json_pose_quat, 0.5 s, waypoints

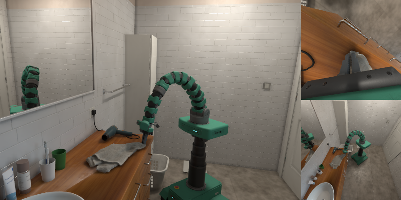R 622 11 204, 21 0 -98, -3 100 0, 6. Camera 1345 1153 799, -55 -81 -20, -83 55 3
{"arm": {"position": [0.622, 0.011, 0.204], "rotation": [0.107, -0.015, 0.994, -0.001], "gripper": 0.006}}

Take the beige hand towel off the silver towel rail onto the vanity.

{"arm": {"rotation": [0.106, -0.015, 0.994, -0.001], "gripper": 0.030}}
